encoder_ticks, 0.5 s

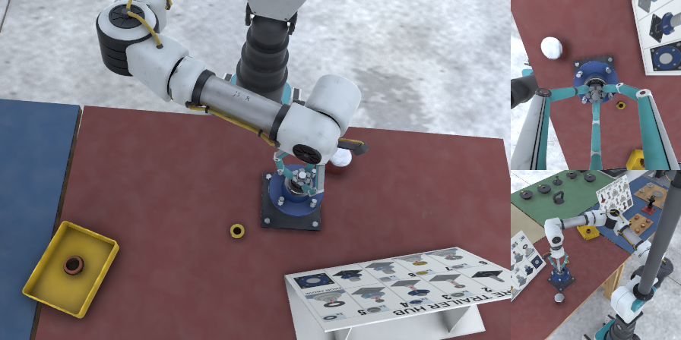R joints 105 6 -90 80 -81 93 -76, 492 141 149, 0 0 -100, 87 -48 0, 30, tips 0 -22 198, 19 11 199, -18 11 198. Torso joints 285. Base. Camera 942 42 1116, -42 0 -91, -19 98 9
3241,2116,1029,2964,1126,3104,1181,30,0,-22,198,19,11,199,-18,11,198,285,0,0,2048

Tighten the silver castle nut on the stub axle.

3265,2115,998,2961,1155,3082,1999,26,0,11,186,-22,-14,178,20,-11,179,285,0,0,2048
